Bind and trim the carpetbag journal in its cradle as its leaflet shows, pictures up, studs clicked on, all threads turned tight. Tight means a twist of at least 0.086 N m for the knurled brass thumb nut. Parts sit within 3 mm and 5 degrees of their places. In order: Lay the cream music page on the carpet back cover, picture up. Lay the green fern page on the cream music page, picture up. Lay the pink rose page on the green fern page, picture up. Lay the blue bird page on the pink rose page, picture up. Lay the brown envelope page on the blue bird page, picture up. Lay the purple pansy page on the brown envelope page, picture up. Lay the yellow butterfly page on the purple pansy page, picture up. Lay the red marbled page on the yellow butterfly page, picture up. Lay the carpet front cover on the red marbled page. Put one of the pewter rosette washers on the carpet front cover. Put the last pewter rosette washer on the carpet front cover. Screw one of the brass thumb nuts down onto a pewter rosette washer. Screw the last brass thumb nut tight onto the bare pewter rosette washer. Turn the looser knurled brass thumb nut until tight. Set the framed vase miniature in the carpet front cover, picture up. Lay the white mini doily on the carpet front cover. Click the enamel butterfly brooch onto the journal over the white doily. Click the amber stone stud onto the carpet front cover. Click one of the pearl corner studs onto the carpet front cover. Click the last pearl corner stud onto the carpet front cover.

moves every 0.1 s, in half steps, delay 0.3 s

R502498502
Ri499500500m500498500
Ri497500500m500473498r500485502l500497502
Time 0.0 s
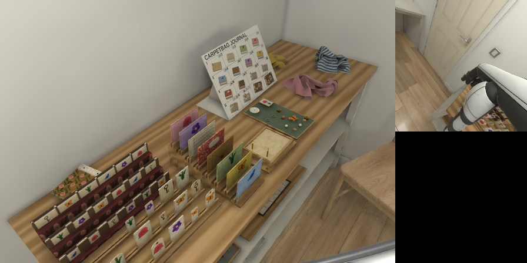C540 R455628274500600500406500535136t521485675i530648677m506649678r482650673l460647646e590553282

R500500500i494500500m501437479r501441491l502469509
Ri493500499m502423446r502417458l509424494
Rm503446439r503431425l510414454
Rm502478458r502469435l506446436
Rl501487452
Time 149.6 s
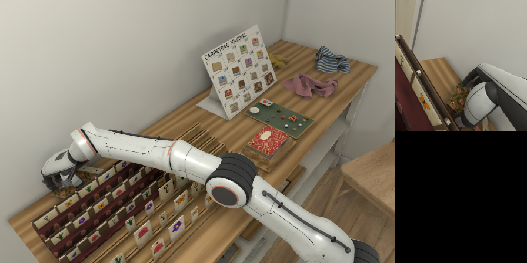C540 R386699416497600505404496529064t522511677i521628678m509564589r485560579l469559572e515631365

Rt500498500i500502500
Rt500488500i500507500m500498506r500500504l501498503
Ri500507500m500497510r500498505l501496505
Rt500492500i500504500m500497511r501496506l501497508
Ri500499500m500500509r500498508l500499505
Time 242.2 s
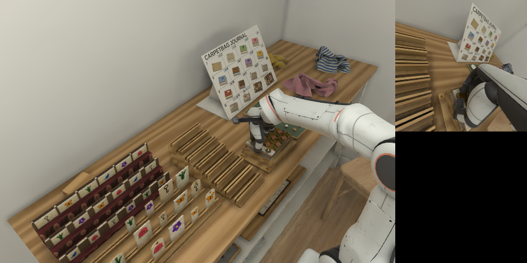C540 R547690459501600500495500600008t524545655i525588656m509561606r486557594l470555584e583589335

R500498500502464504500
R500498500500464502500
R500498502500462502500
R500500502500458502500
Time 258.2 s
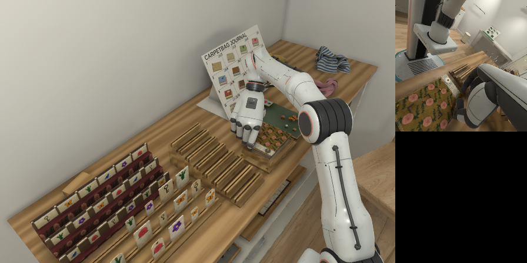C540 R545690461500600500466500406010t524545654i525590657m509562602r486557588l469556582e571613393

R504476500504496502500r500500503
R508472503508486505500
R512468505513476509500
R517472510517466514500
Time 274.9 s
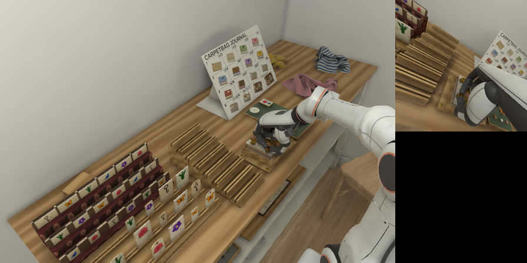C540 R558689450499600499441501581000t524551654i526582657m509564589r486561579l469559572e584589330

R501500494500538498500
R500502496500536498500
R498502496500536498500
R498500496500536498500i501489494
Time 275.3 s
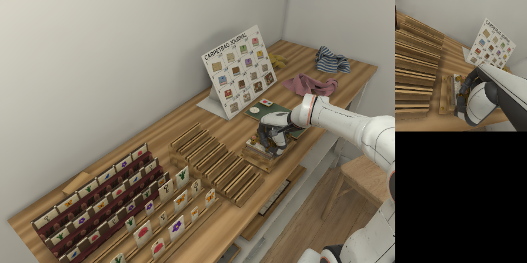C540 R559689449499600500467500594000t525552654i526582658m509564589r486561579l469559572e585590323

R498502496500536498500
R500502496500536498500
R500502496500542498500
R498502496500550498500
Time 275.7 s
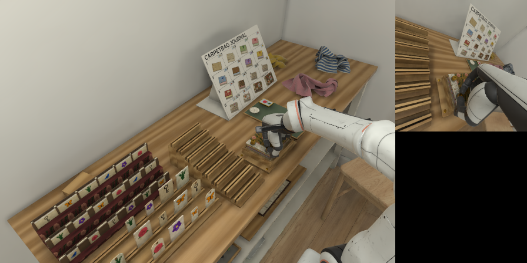C540 R559689449499600500495500600000t525552654i526582657m509564589r486561579l469559572e586590321

R498502496500554498500
R498500498498556498500
R498500498498570498500
R498500498498588498500
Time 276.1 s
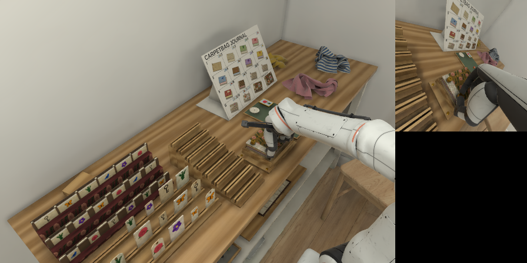C540 R558689449499600500527500596000t525552654i525582657m509564589r486561579l469559572e587590323

R496500498498598498500
R496502498498604498500
R496502500496606498500
R496500500496606498500
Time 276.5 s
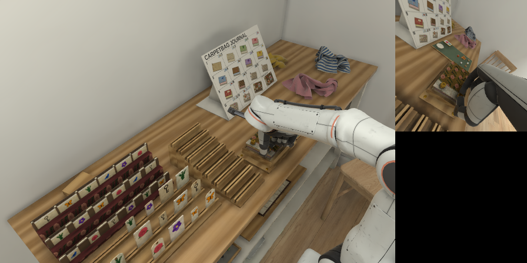C540 R558689448499600501573501569000t525552654i526582657m509564589r486561579l469559572e583589335

R496500502496608500500
R496502502496608500500
R498502502496608500500
R498502504498610502500
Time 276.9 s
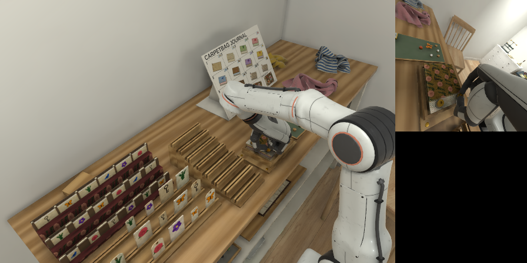C540 R557689448500600502600500495000t525552654i526581657m509564589r486561579l469559572e571593357

R498500504498610502500
R500500502498608502500
R502500504500606502500
R502500502500602502500
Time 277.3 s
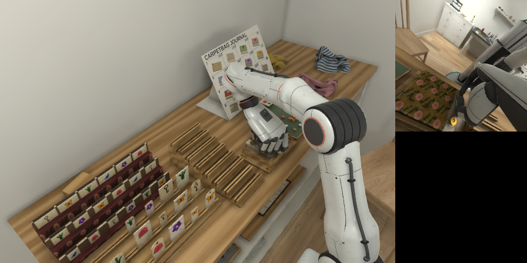C540 R557689449500600501564501423000t525552654i526582657m509564589r486561579l469559572e567602376

R502500502500592504500
R504498502500576504500
R504498500502554504500
R502498500502528504500
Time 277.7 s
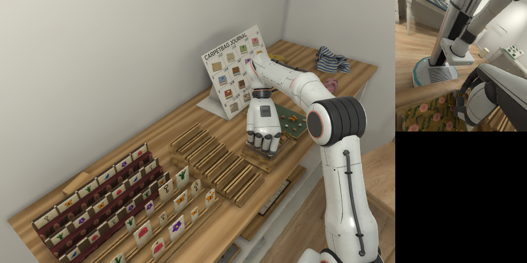C540 R556690449502600500490500401000t525552654i526581657m509564589r486561579l469559572e573605383

hold
R500500498502500502500
hold
hold
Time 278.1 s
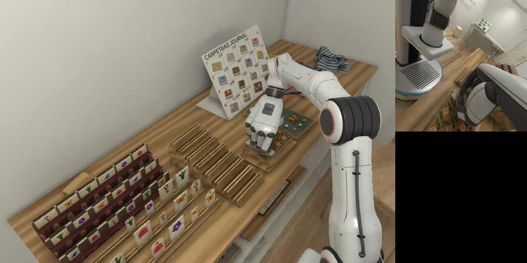C540 R557690450501600499450500414000t525552654i526581657m509564589r486561579l469559572e578603381

R500500498500498500500t501506498i501493496
Rt500501499i500498499
R500498498500496500500t500499500i500501500
R500496498500492500500t500499500i500501500
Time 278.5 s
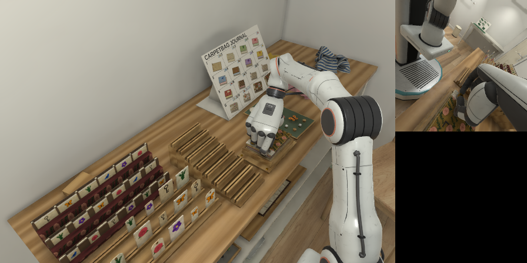C540 R557690450500600500450500414000t525551654i526581657m509564589r486561579l469559572e578603381

R500496498500476500500t500498500i500502500
R500496498500456500500t500498500i500502500
R498496496500432500500t500495500i499505499m500499504r500499502l500499502
R498498496500414498500t500497500m500499508r500495505l501496504
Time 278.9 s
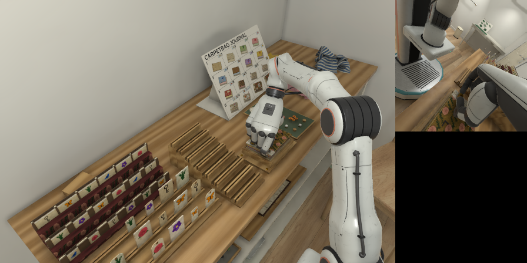C540 R557689450500600500453500412003t525550654i525583657m509564589r486561579l469559572e578603381

R498500496500404498500m499499508r500499507l501497507
R498500496498400496500t500500501m499500509r500499505l501499505
R501498494498398496500t500500501m500499508r499502506l501500503
R501498494500396496500i500499500m500498506l500501504
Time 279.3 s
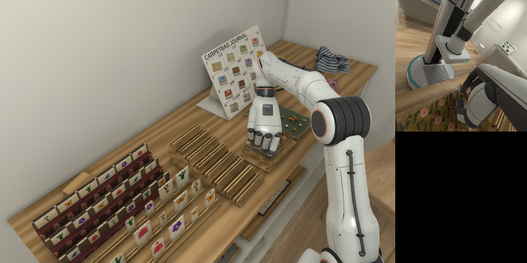C540 R557689449499600501499501400008t525546654i525588657m509563593r486559582l469557574e573604383

R503498494500396496500m500500503r500500503l500501504
R505498494500398498500m500500502r500500502l500500502
R504498496500398498500r500499502l501500502
R504496496502398498500r500499502
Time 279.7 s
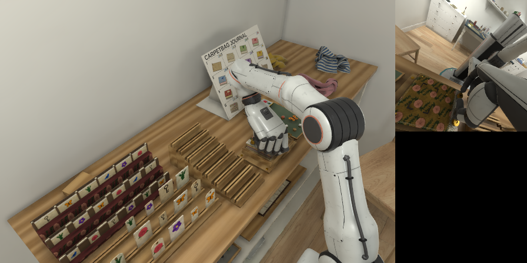C540 R557689449499600500569501427009t524546655i525589657m509562603r485559589l469556580e567601375

R502496496502396498500l501499502
R504496496502398500500r500499501
R504498498502398500500r500499501
R504498498504398502500r500499501
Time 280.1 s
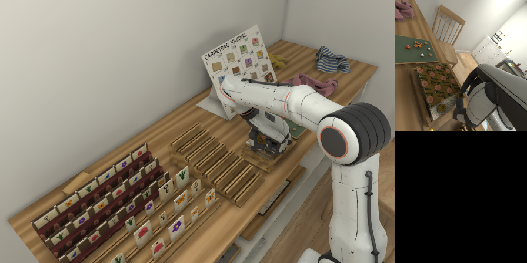C540 R557689448500600499600500497008t524546655i525588657m509561605r486559592l470556583e571593358

R502496498504408502500
R502496500504418502500
R502498500504428502500
R504498500504440502500
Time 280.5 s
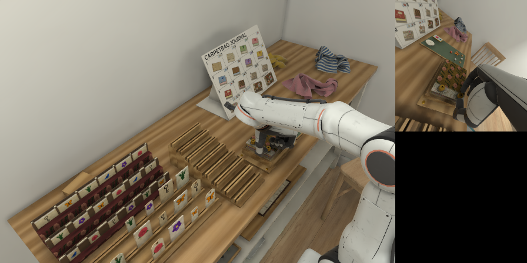C540 R558689448500600498573501568008t524546655i525588657m509561605r486557593l470555585e582589337

R502496500504454502500
R502498500502460502500
R502498500502462502500
R502498502502462502500
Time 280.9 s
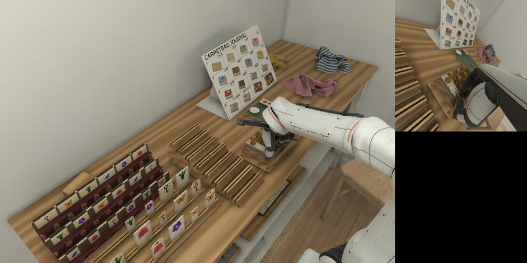C540 R558689448501600499526501597008t524546655i525588657m509561605r486557594l470555585e587590324

R502498502502462502500
R502498502502464502500
R500498502502464502500
R500498502500464502500
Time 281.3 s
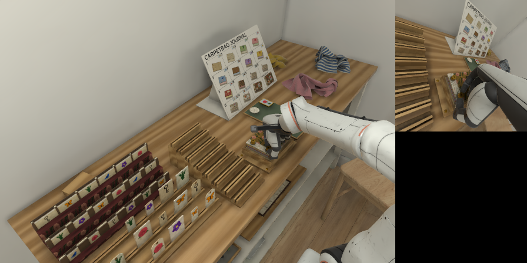C540 R559689449501600499495501600008t524546655i525588657m509561605r486557594l470555585e586590321

R502498502500464502500
R500498502500462502500
R500500500500458502500
R500500502500454502500
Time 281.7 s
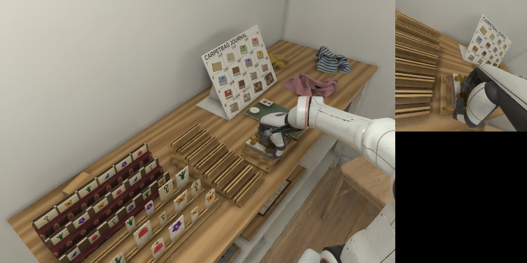C540 R559689449501600500468500595008t524546655i525588657m509561605r486557594l470555585e585590323

R500498504500454502500
R500498502500450502500
R500500502498440502500
R498502502498430502500
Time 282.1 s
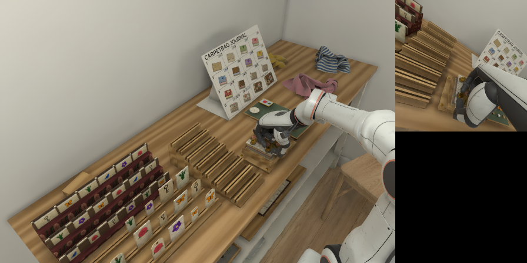C540 R559689449501600500439500579008t524546655i525588657m509561605r486557594l470555585e584589329

R498502502498422502500
R498502502498410502500
R498502502496412502500
R498502502496428502500
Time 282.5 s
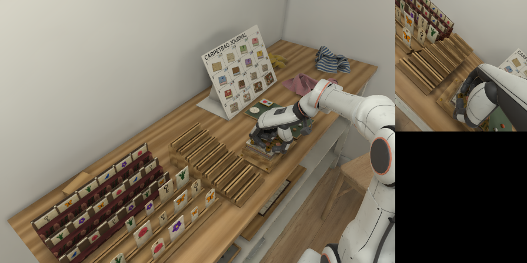C540 R558689450501600501411500545008t524546655i525588657m509561605r486557594l470555585e584590342

R498502500496452500500
R498502500496478500500
R500500500
hold
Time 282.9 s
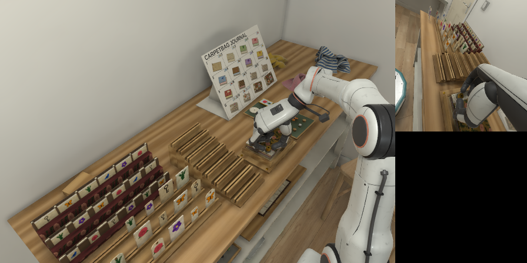C540 R558689450500600502401500484008t524546655i525588657m509561605r486557594l470555585e585594361

hold
hold
hold
hold
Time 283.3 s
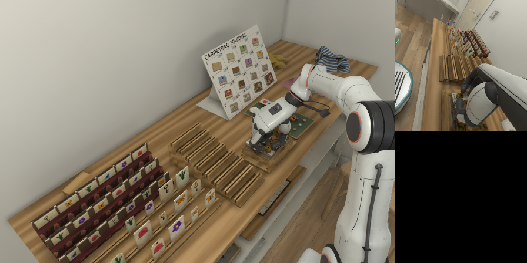C540 R557690450500600500403500474008t524546655i525588657m509561605r486557594l470555585e584595365

hold
R502498498t500504500i501495500
Rt500505500
R500498498500502500500i501495500
R500500500t500503500i500499500
Rt500503500
R502500498500502500500t500500499i500497499
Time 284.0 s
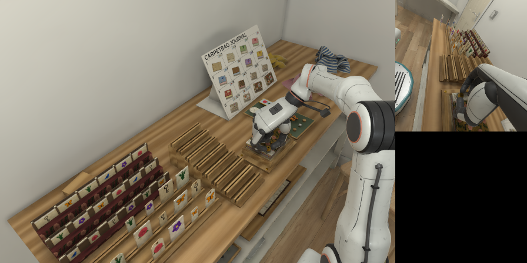C540 R558690450500600500403500475002t524549655i526585657m509561605r486557594l470555585e585595365

R500498498500504500500t501503497i501493497m500500496r500501496l500501497
R500498498500508500500t501507496i502489495m500499495r500500496l501500496
R502498498500524500500t501508496r500500496l501501496
R502498498500544500500t501509496i502489495m500500495r500500496l501501496
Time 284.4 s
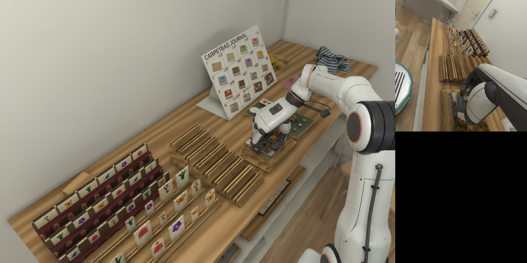C540 R558690450500600500403500476001t524551655i525584657m509561605r486557594l470555585e585595365

R504498498502570500500m500500495r500500496
R504498498502588500500r500501496l501501497
R504498496502588500500m500500496r500501496l500501497
R504498496504582498500m500500496r500501496l500501497
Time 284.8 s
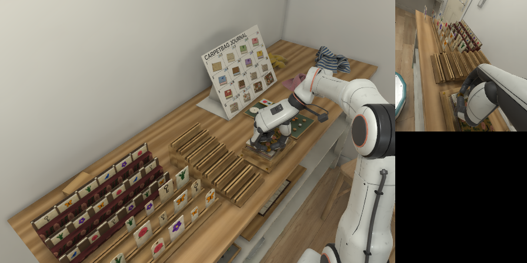C540 R558690450500600499400500501000t525551654i526582656m509561598r486557588l470557579e585593360

R504498496504572498500
R502498496504562500500m500501497r499501497l500501497
R502498496504550500500
R502500496502546498500
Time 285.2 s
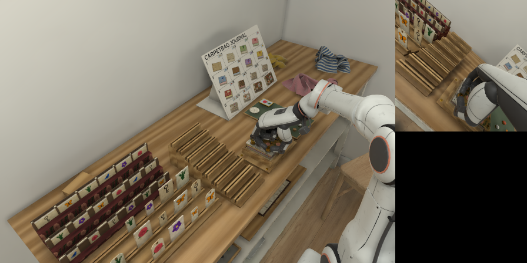C540 R558690450500600499420501561000t525552654i526582657m509561593r486558583l469558575e584590341

R502500496500546498500t501508497m500502498r500502498
R502500496502542498500
R502500496502538498500
R500500496500536498500
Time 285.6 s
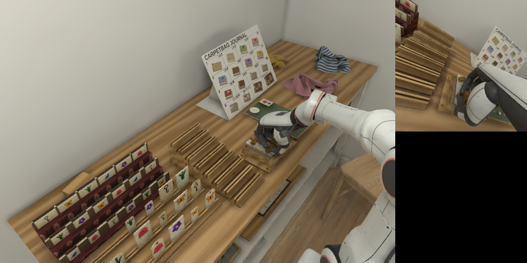C540 R559690450500600499450500586000t525552654i526582657m509562591r486559581l469559573e584589328

R500500496500536498500
R500500496500536498500
R500500496500536498500
R500500496500538500500
